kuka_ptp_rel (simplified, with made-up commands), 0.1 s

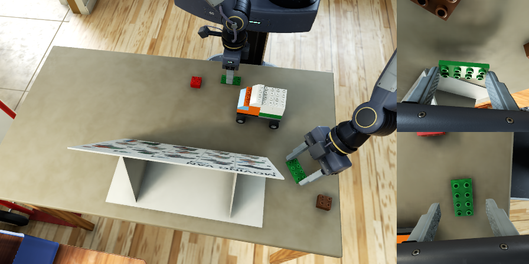R joints -19 63 21 115 -70 39 1, 316 33 47, 0 -1 -100, -99 -15 0, 62. L joints 40 57 21 84 -1 27 -85, 572 290 42, 34 -45 -82, 79 61 0, 63. Torso joints 527. Base. Camera 899 169 773, -42 -20 -88, -33 94 -5

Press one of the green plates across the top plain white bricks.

L: PTP_REL {A1 -0.18, A2 -0.79, A3 -1.17, A4 2.92, A5 1.50, A6 -5.40, A7 2.83}
L: GRIP(52.4)
